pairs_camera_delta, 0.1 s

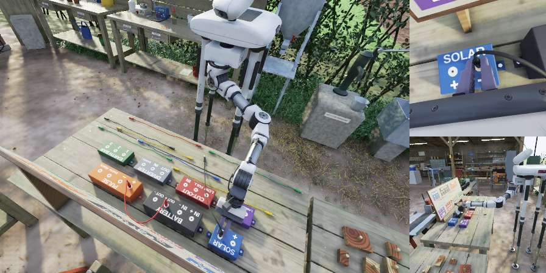R 68 375 732, -35 93 8, -90 -36 25, 11. Base. Camera 854, 9 -70 -71

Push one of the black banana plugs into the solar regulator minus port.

position x=+0 y=+4 z=+4 rotation rx=-0.1 ry=+0.0 rz=+0.0 grip=-11 | base forward=+0 left=+0 turn_left=+0.0
